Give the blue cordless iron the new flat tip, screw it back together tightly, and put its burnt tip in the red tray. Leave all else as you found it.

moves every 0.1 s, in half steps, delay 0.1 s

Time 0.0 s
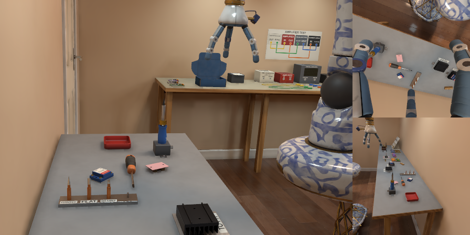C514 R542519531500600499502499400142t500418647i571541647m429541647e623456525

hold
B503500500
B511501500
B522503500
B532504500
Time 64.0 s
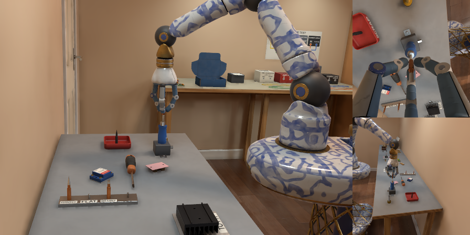C514 R492571567501600502580500440019t500482646i515508647m485508647e563473550

Rt500497500
hold
hold
R500496500
R500480500496500501500
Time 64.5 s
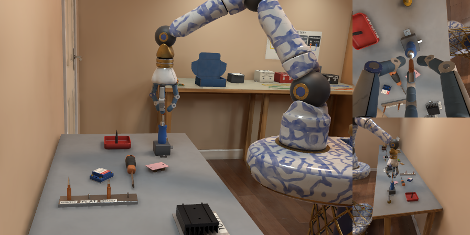C514 R492571567501600502580500440026t500479646i518510647m482510647e563473550

R501460502
R501436502497502503500
R501422504
R502434533500500500500
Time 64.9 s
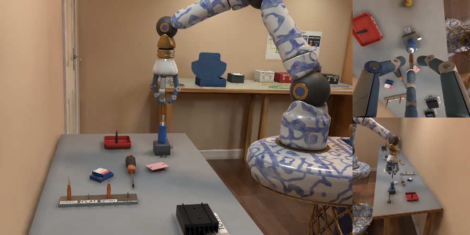C514 R492559567499600500580501440026t500479646i518510647m482510647e567470548

R502464566
R502506587
R503538591
R504560587
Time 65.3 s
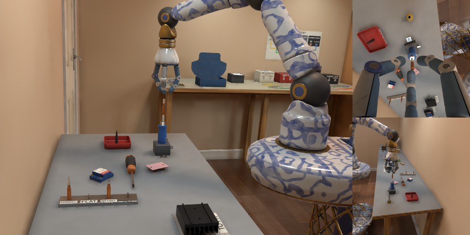C514 R493558583500600500580500440026t500479646i518510647m482510647e566474555

R504572580500500500500
R504584566
R501592550
R502592533
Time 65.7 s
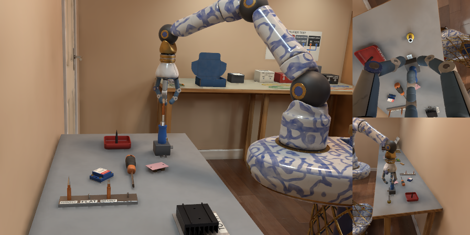C514 R493575597501600499580499440026t500479646i518510647m482510647e562484564

R502584518
R500566508
R501544502
R500522500
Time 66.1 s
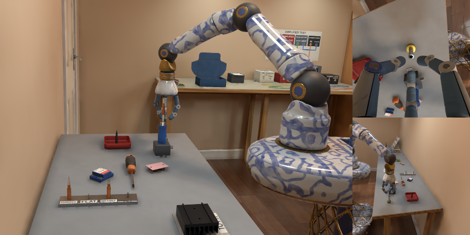C514 R493589600501600500580499440026t500479646i518510647m482510647e559490568

hold
hold
hold
hold
R500518500
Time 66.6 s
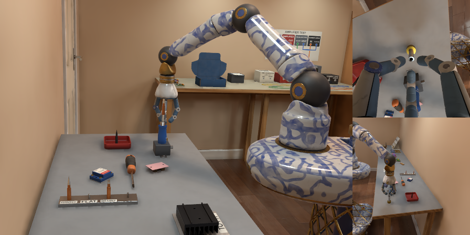C514 R493590600500600500580500440026t500479646i518510647m482510647e558490569

R500540500
R500558500
R499564498
R499554498
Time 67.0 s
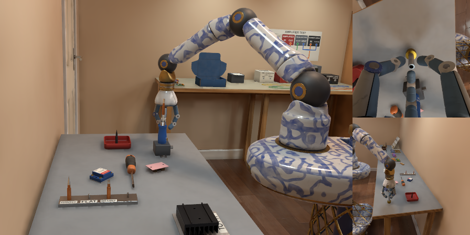C514 R493601600501600500580500440026t500479646i518510647m482510647e556495571

R499536498
R502518499
hold
hold
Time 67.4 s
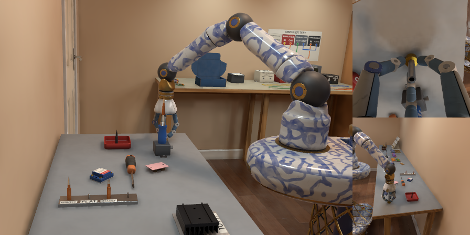C514 R493606600500600500580500440026t500479646i518510647m482510647e555498572

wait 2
Rt500503500i497498500m503499500
Rt500505500i495497500m505498500
Rt500505500i495497500m505497500
Rt500505500i495497500m505497500
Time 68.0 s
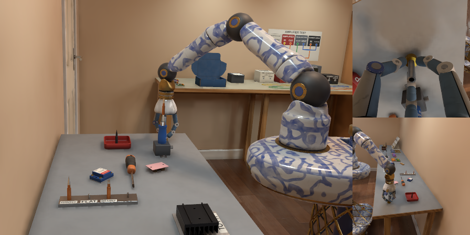C514 R493606600500600500580500440017t500484647i514508647m485509647e555498572

Rt500505500i495497500m505497500
Rt500505500i495497500m505497500
Rt500503500i498499499m501499499
Rt500503498i494497497m505497497
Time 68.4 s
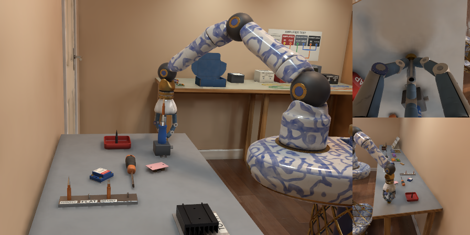C514 R493605600500600500580500440010t500487647i511506648m488507648e555498572

Rt500506496i490495494m509495494
hold
R500498500
R500490500
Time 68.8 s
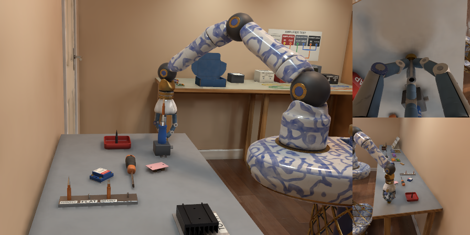C514 R493606600500600500580500440008t500488646i510506647m489506646e555498572

R500476500i492495495
R500460500
R500446500
R499426498
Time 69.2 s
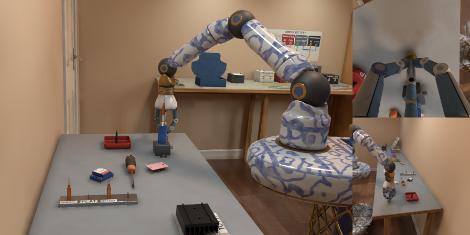C514 R493598600500600500580500440008t500488646i510506647m489506646e557494570

R499408496
R499396490
R498396480
R498398467
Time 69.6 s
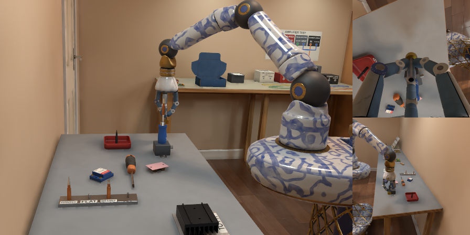C514 R493578597500600500580500440008t500488646i510506646m489506646e561485565

R499402456
R499410442
R497418432
R495424424
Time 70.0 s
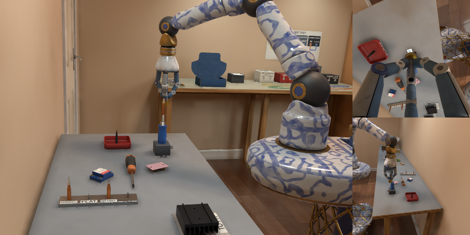C514 R493559586500600500580500440008t500488646i510506646m489506646e565475556

R494430422
R497448423
R496470428
R498500453
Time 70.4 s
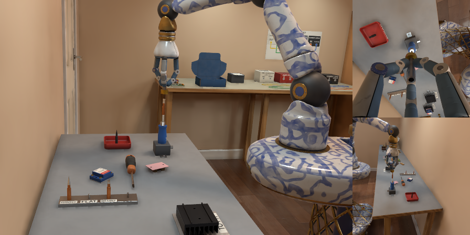C514 R492548570500600500580500440008t500488646i510506646m489506646e568469547

R499522477
R500520494
hold
hold
